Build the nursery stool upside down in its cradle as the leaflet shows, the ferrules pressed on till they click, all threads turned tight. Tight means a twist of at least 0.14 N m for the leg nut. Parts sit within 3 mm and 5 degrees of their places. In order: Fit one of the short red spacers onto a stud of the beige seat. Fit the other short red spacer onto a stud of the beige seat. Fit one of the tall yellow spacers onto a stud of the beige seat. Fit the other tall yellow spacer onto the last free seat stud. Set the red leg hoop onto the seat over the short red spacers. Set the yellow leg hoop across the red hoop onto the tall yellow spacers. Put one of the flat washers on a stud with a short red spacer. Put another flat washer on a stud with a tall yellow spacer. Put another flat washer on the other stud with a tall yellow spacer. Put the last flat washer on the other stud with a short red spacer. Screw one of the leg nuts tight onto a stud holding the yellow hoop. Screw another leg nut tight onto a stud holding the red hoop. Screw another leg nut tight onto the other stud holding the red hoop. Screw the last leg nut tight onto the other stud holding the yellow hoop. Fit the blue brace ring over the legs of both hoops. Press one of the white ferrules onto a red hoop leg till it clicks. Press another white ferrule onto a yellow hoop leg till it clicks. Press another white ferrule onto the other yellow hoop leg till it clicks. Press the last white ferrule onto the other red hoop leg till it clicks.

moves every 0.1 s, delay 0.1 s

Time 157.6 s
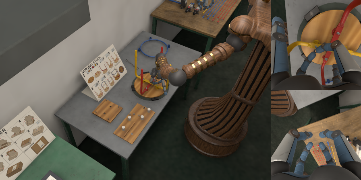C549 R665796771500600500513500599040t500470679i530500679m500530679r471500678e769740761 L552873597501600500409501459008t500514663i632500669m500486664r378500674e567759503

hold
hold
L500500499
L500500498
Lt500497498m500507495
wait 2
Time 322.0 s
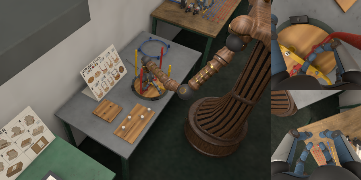C549 R666796771500600500513500599040t500470679i530500679m500530679r471500678e769739762 L527883592504599487439492421007t500513663i641500660m496486663r361500661e588809518

L499501499500509500500
L499501500500509500500
hold
hold
Lt500484486m504525478
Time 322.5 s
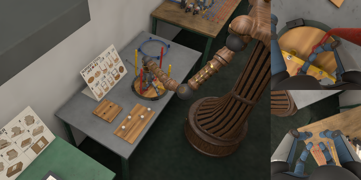C549 R666796771500600500513500599040t500470679i530500679m500530679r471500678e768739762 L527883592502599487428492432008t500513663i641500660m495486663r361500661e587807517

Lt500494496m502510494
Lt500501500m500499500
Lt500502500
Lt500503500m499498500
Lt500503500m499497500
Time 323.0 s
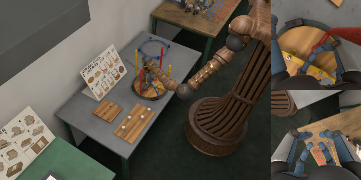C549 R665796771500600500513500599040t500470679i530500679m500530679r471500678e768739762 L527883592502599487427492432010t500515663i641500660m495485663r361500661e587807517

Lt500503500m499496500
Lm500495501
Lt500501500i501500500m501497500
Lm501499500
hold
Li501500500m501501500r498500499
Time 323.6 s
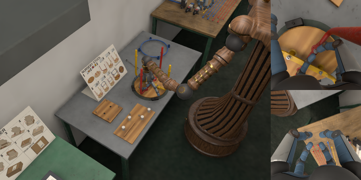C549 R665796771500600500513500599040t500470679i530500679m500530679r471500678e769739761 L527883592502599487427492432018t500518663i642500660m495481663r360500661e587807517

L501499499
L501497499
L500495499i501500499m502500500r499500500
L500492498502500500500i502500498m503500500r497500498
L501490498505501501500r496500498
L501488498506500501500i502500498m502500500
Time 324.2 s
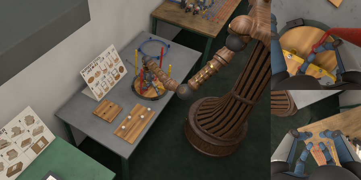C549 R665796771500600500513500599040t500470679i530500679m500530679r471500678e769739761 L527880592502599489427494432017t500518663i644500659m498482663r357500659e587807516

L501487499506500500500
L500489499506500500500
L500491499506500501500
hold
hold
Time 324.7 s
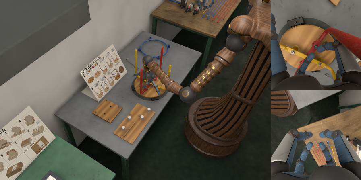C549 R665796771500600500513500599040t500470679i530500679m500530679r471500678e769739761 L527875592500600500427500432017t500518663i646500657m500482663r354500657e592808511

hold
hold
hold
L501499499499493501500
L501499499498486501500
L501500499498484502500
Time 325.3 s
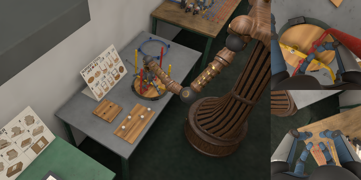C549 R665796771500600500513500599040t500470679i530500679m500530679r471500678e769739762 L527875592499600499432499426017t500518663i646500657m500482663r354500658e592809511

L500500498498484502500
L500500498498483502500
L500499497498483502500t500501500
L500500498499484501500
L501502499500485500500
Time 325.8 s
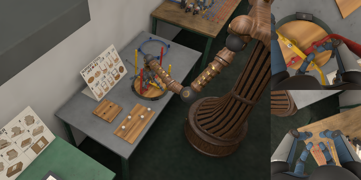C549 R665796771500600500513500599040t500470679i530500679m500530679r471500678e769739762 L527874592497600494458493409017t500518663i646500657m500482663r354500658e594813515

L501508500500491500500
L501515500
L500516499
L500512499
L501508499e499500500
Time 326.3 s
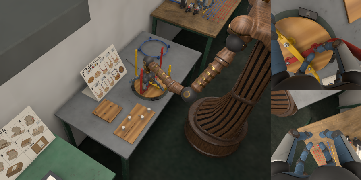C549 R665796771500600500513500599040t500470679i530500679m500530679r471500678e769739762 L527881592498600494469493405017t500518663i646500657m500482663r354500658e596816517

L501506499
hold
hold
hold
Lt500495500m500505500
hold
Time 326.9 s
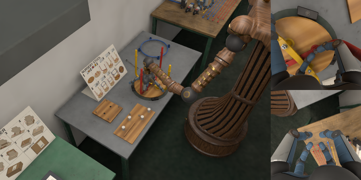C549 R665796771500600500513500599040t500470679i530500679m500530679r471500678e769739762 L527883592498600494468493405016t500518663i646500657m500482663r354500658e596816517

Lt500495500m500505500
Lt500495500m500500499
Lt500493494i498500502m500513490r503500503
Lt500486487i496500504m500524479r507500506
Lt500485486i493500506m500526478r507500506
Li492500506m500526478r508500506
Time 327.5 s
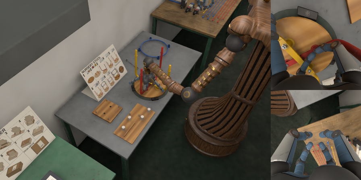C549 R665796771500600500513500599040t500470679i530500679m500530679r471500678e769739762 L527883592498600494468493405007t500512662i644500659m500486663r357500660e596816517

Lt500484486i492500506m500527477r508500506
Li492500506m500527476r508500506
Lt500483485i492500505m500528475r508500505
Lt500483484i492500505m500528474r506500504
Lt500482483i492500505m501529473r505500503
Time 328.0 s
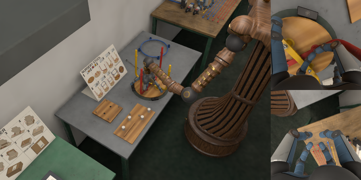C549 R665796771500600500513500599040t500470679i530500679m500530679r471500678e769739762 L527883592498600494468493405006t500512663i632500668m500486663r369500669e596816517

Li492500504r506500503
Lt500481483i492500504m501530472r504500502
Lt500481482i494500503m501530471r505500502
Li496500503m501531470r505500502
Lt500480481i497500502r506500503
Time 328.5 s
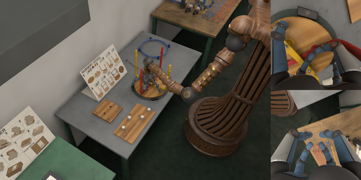C549 R665796771500600500513500599040t500470679i530500679m500530679r471500678e769739762 L527883592498600494468493405006t500512663i620500675m500486663r377500674e596816517

hold
hold
L500500499500503500500i498500501m501532469r502500501
L500500499500507500500
L500500499500509500500
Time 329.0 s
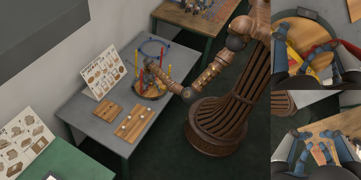C549 R665796771500600500513500599040t500470679i530500679m500530679r471500678e769739762 L527883592498600494466493406006t500512663i617500677m499486663r383500677e596816517

L500500499500509500500
L500500499500509500500
L500500499500509500500
L500501499500510500500
L500501499501510500500
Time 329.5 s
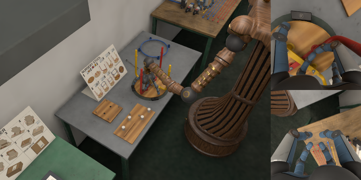C549 R665796771500600500513500599040t500470679i530500679m500530679r471500678e768739762 L527883592497600494451493413006t500512663i616500677m499486663r384500677e595814515

L500500499501509500500
L500501500500509500500
L500501500500510500500
L500501500500510500500
L500501500500510500500
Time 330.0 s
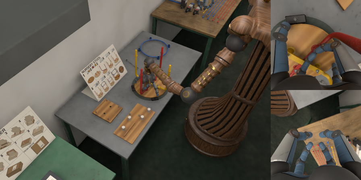C549 R665796771500600500513500599040t500470679i530500679m500530679r471500678e768739762 L527883592496600495437494423007t500512663i616500677m497486663r384500677e594812513

L500501500500509500500
L500501500500506500500
Lm506532468
hold
hold
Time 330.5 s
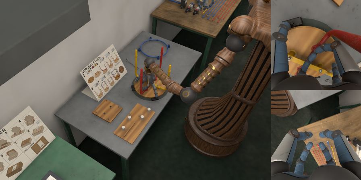C549 R665796771500600500513500599040t500470679i530500679m500530679r471500678e768739762 L527883592496600495428494431007t500512663i616500677m496485663r384500677e593810511

Lt500489491m504518486
Lt500500499m500501500
Lt500501500m500499500
Lt500502500m500498500
Lt500503500m500497500
Lt500503500m500496500
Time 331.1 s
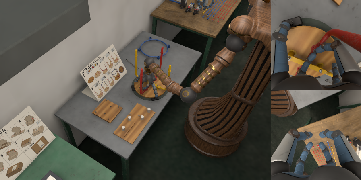C549 R665796771500600500513500599040t500470679i530500679m500530679r471500678e768739762 L527883592496600495428494431010t500514663i616500677m496484663r384500677e593810512

Lt500507500i512500493m501494500r488500494
Lt500505500i517500491m502496500r481500489
Li517500490m503498500r478500486
Li516500489r484500489
L500498499i513500490r489500491
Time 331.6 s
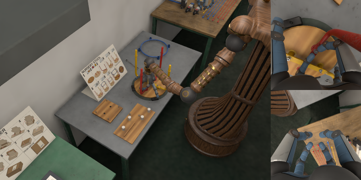C549 R665796771500600500513500599040t500470679i530500679m500530679r471500678e769739762 L527883592496600495428494431022t500521663i633500668m499479663r363500665e593810512

L500496499501500499500i510500492r494500495
L500493499502500498500r497500497
L500491499503500498500r497500497
L500489499503500498500i502500499r495500496
L500487498502500498500
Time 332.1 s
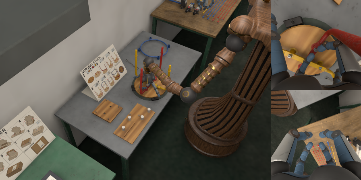C549 R665796771500600500513500599040t500470679i530500679m500530679r471500678e769739762 L527880592498600499428498431022t500521663i645500658m499479663r358500661e593810511

L501486499501500498500r496500496
L502487499r499500499
L503487500i501500499
L504487500500501500500
L505488500
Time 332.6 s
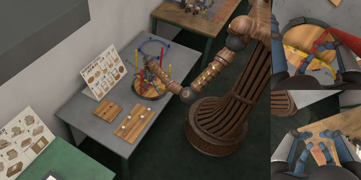C549 R665796771500600500513500599040t500470679i530500679m500530679r471500678e769739762 L528872592500600500428500431022t500521663i645500659m499479663r354500657e592808510

L505488500
L505487500
L505487500500501500500
L506487500e495494498
L506485500500501499500
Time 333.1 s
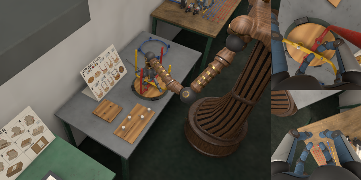C549 R665796771500600500513500599040t500470679i530500679m500530679r471500678e769739762 L530866593500600500427500432022t500521663i645500659m499479663r354500658e591807508

L506483500
L507482501500501500500e494491497
L508480500500501500500e489482492
L509476500e485475490
L511472501500501499500e482469489
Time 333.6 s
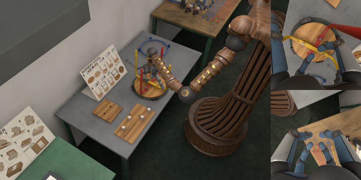C549 R665796771500600500513500599040t500470679i530500679m500530679r471500678e769739762 L534855593500600500426500433022t500521663i645500659m499479663r354500658e588801505

L513467502500502499500e479461487
L514460501501502499500e477451485
L515454500501502499500e479451487
L513450496e486463491
L510449491e492473493
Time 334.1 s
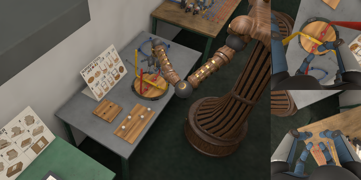C549 R665796771500600500513500599040t500470679i530500679m500530679r471500678e769739762 L541834594499600500424499435022t500521663i645500659m499479663r354500658e578779497

L502451483500499499500
L492456474500497499500
L483465467500496499500e504469479
L476475461500495499500e506450472
L471485458500493499500e508453475
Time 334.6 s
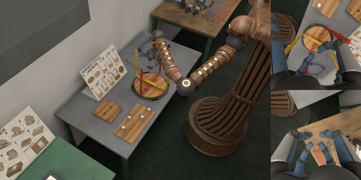C549 R665796771500600500513500599040t500470679i530500679m500530679r471500678e769739762 L538811581500600500427500432022t500521663i645500659m499479663r354500658e578764488

L469493457500493500500e511476481
L470502458500493500500e513494484
L471510458500493500500e513503487
L475520459500494500500e513508489
L479529462500495501500
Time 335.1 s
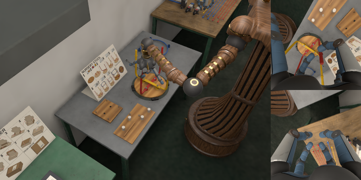C549 R665796771500600500513500599040t500470679i530500679m500530679r471500678e769739762 L521812558501600500436501423022t500521663i645500659m499479663r354500658e584752477

L484536466500496501500
L489541471500496501500
L492544474499497501500
L495547478499498502500e510520498
L498549480499498502500e510520499
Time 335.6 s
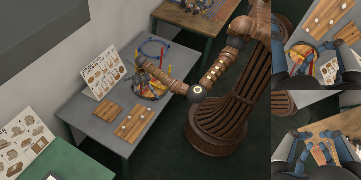C549 R665795771500600500513500599040t500470679i530500679m500530679r471500678e768739762 L513834541502600501442501419022t500521663i645500659m499479663r354500658e592762473

L499549481e510523501
L500549482500499501500e509524503
L499549482500498501500e508523504
L499550483e506523506
L500550485500499501500e505523508
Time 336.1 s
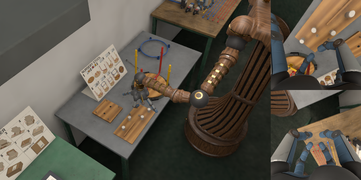C549 R665795771500600500513500599040t500470679i530500679m500530679r471500678e768739762 L512862530501600501445501417022t500521663i645500659m499479663r354500658e597774473

L500543489
L500535494499499501500
L501523498
hold
hold
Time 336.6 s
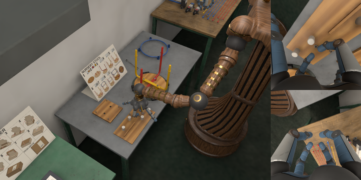C549 R665796771500600500513500599040t500470679i530500679m500530679r471500678e768739762 L511881525501600500446501416022t500521663i645500659m499479663r354500658e599783477

L501499500
hold
Le495493499
Le490482497
Le487475496
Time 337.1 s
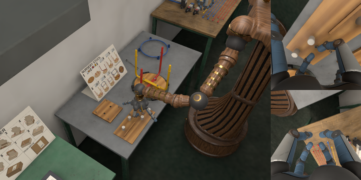C549 R665796771500600500513500599040t500470679i530500679m500530679r471500678e768739762 L511881526500600500446500416022t500521663i645500659m499479663r354500658e599782477

L501498500e486473497
Le486473499
Le485472501
Le485473502
Le485474504
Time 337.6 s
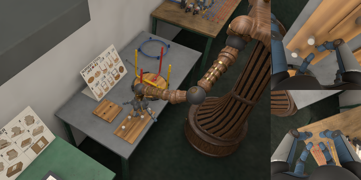C549 R665795771500600500513500599040t500470679i530500679m500530679r471500678e768739762 L511881526500600499446500416022t500521663i645500659m499479663r354500658e592767475

L501499500e484474506
Le483474508
Le487479507
hold
hold
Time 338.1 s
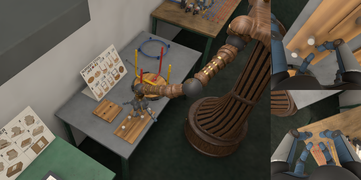C549 R665796771500600500513500599040t500470679i530500679m500530679r471500678e768739762 L511881526500600500446500416022t500521663i645500659m499479663r354500658e584753478

hold
hold
L501506500
L501513500
L501516500
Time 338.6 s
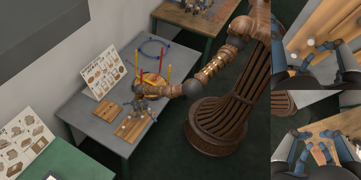C549 R665795771500600500513500599040t500470679i530500679m500530679r471500678e768739762 L511883526501600500446500416022t500521663i645500659m499479663r354500658e584754478

L500514500
L501511500e496507506
L501508500
hold
L501500500
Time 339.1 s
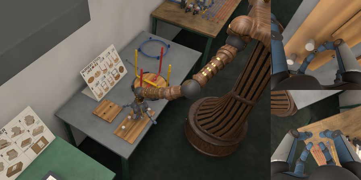C549 R665796771500600500513500599040t500470679i530500679m500530679r471500678e768739762 L511890526501600500446500416022t500521663i645500659m499479663r354500658e583759480

hold
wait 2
Lt500497500m501503500
Lt500495500m501506500
Lt500495500
Lt500495499m500506499
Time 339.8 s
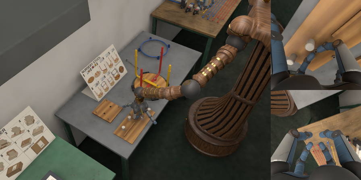C549 R665796771500600500513500599040t500470679i530500679m500530679r471500678e768739762 L511890526500600500446500416015t500517663i645500659m500483664r354500658e583759480

Lt500495499m500506499
Lt500495500m500506500
Lt500500499m500501499
Lt500498498i499500500m500504496r503500503
L501500500t500497497i495500504m500505495r507500506
